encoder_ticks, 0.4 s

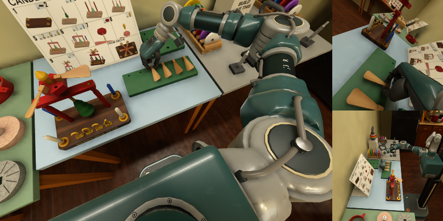R joints 79 52 -87 89 115 -62 -59, 535 -140 854, -1 0 -100, 4 100 0, 1, tips 15 34 124, 16 57 125, 6 44 71, -10 40 63, -21 39 56. Torso joints 627. Base. Camera 109 -28 1325, 38 -16 -91, -40 -92 0
2951,2640,1053,3066,3358,1337,1372,1,15,34,124,16,57,125,6,44,71,-10,40,63,-21,39,56,627,0,0,2048

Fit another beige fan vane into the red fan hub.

2956,2642,1055,3070,3358,1332,1378,0,16,41,122,17,52,123,7,44,66,-10,41,59,-21,40,54,627,0,0,2048
